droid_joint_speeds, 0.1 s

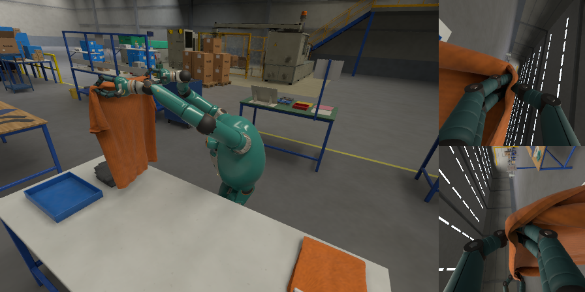R joints 126 50 -51 98 35 -100 -116, 546 -100 701, 99 -14 -3, -3 0 -100, 0, tips 0 -3 141, 12 4 143, -12 6 145. L joints 132 61 -84 63 74 -34 -130, 729 196 702, 97 -22 -3, 8 22 97, 0, tips 0 5 142, 12 -7 145, -12 -6 144. Torso joints 469. Base. Camera 431 1246 909, -23 -86 -45, -97 23 5

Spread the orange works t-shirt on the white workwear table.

[0.11, -0.35, -0.18, -0.24, -0.12, -0.23, 0.16, 1.00, 0.000, 0.000, 0.000, 0.000, 0.000, 0.000, 0.000, 0.000, 0.000, -0.17, -0.16, 0.10, -0.40, 0.32, 0.15, -0.38, 1.00, 0.000, 0.000, 0.000, 0.000, 0.000, 0.000, 0.000, 0.000, 0.000, 0.000, 0.000, 0.000, 0.00]
